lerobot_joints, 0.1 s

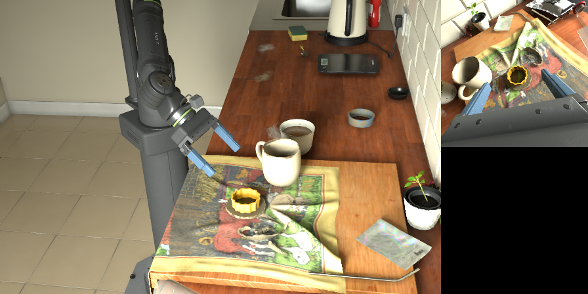R joints 27 29 87 -121 -45 -89, 640 -168 145, 70 32 -64, 42 -91 0, 109. Camera 1564 -779 849, -71 47 -52, 58 81 -6
{"j1.pos": 27.2, "j2.pos": 29.0, "j3.pos": 87.3, "j4.pos": -121.3, "j5.pos": -44.9, "j6.pos": -89.0, "grip.pos": 99}

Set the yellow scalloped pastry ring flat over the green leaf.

{"j1.pos": 28.5, "j2.pos": 26.7, "j3.pos": 87.6, "j4.pos": -122.9, "j5.pos": -46.9, "j6.pos": -87.5, "grip.pos": 100}
